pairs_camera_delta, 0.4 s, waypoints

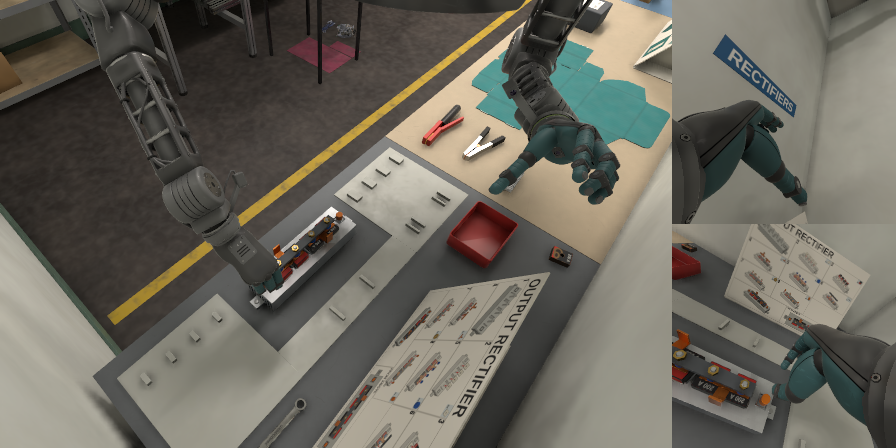R -132 104 780, 6 51 86, 72 58 -39, 15, tips 15 26 124, 15 68 125, 7 43 74, -10 40 66. L 242 -50 487, -67 67 -32, -43 0 90, 96, tips 15 12 123, 21 -106 124, 4 -106 125, -13 -107 122. Base. Camera 805, 3 -58 -81

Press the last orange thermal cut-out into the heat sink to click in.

R: position x=+0 y=+16 z=+22 rotation rx=-5.6 ry=-5.9 rz=+0.6 grip=-1 thumb thumb_x=+0 thumb_y=+0 thumb_z=-1 index index_x=+0 index_y=+0 index_z=+0 middle middle_x=+0 middle_y=+0 middle_z=+0 ring ring_x=+0 ring_y=+0 ring_z=+0 | L: position x=+0 y=+0 z=+0 index index_x=+0 index_y=+0 index_z=+0 middle middle_x=+0 middle_y=+0 middle_z=+0 | base forward=+0 left=+0 turn_left=+0.0
